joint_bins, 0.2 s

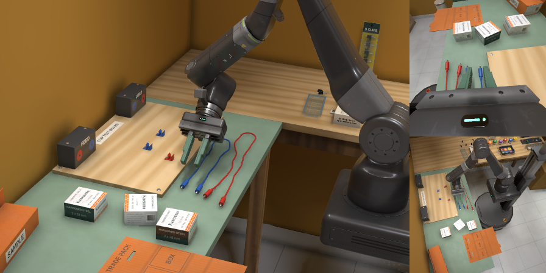R joints 6 46 89 60 69 49, 512 99 863, 1 81 -59, 100 -1 0, 26. Torso joints 413. Base. Camera 19 1468 1662, 28 -85 -45, -94 -34 5

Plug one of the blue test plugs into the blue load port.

129 129 127 128 128 128 59 128 128 128 128
